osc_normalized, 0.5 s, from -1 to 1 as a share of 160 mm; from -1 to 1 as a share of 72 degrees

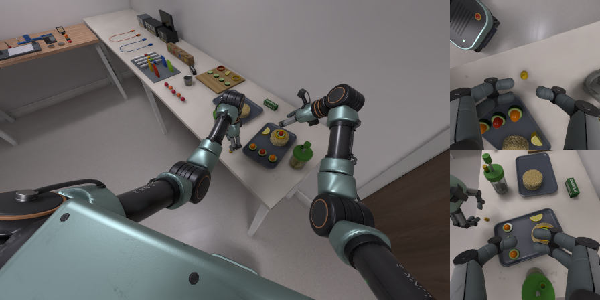R 692 -27 196, 32 53 -79, 83 -56 -3, 22, tips 0 -20 129, 12 19 130, -12 19 130. L 607 171 63, 0 0 -100, 76 65 0, 31, tips 0 25 129, 12 -23 130, -12 -23 130. Base. Head 20 53. Camera 125 26 684, 56 21 -80, 34 -94 0

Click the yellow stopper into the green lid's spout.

[0.000, 0.000, 0.000, 0.000, 0.000, 0.000, 0.66, 0.000, 0.000, 0.000, 0.000, 0.000, 0.000, 0.000, 0.000, 0.000, 0.001, 0.000, -0.285, 0.000, 0.000, 0.000, 0.52, 0.000, 0.000, 0.000, 0.000, 0.000, 0.000, 0.000, 0.000, 0.000, 0.000, 0.000, 0.000, 0.000, 0.000]
